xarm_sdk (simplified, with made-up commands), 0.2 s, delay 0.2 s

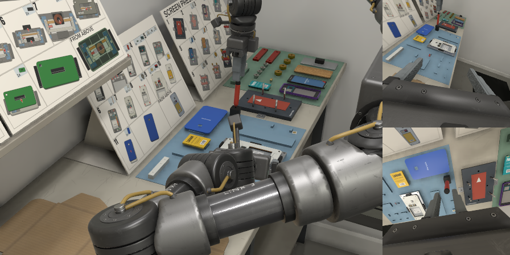R 544 -407 142, 0 1 -100, 4 -100 -1, 29. L 361 9 144, 19 -88 -44, -98 -21 0, 110. Base. Camera 17 1048 823, 36 -79 -49, -90 -43 4
right.set_servo_cartesian([544.2, -407.0, 142.2, -179.3, 0.2, 2.1])
right.set_gripper_position(226)
left.set_servo_cartesian([360.7, 9.1, 144.1, 180.0, -63.8, -77.8])
left.set_gripper_position(850)
base.move(0.0, 0.0, 0.0)

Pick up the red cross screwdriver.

right.set_servo_cartesian([548.0, -410.2, 141.5, -179.7, -0.1, 2.1])
left.set_servo_cartesian([360.3, 9.2, 144.2, 180.0, -63.8, -77.9])
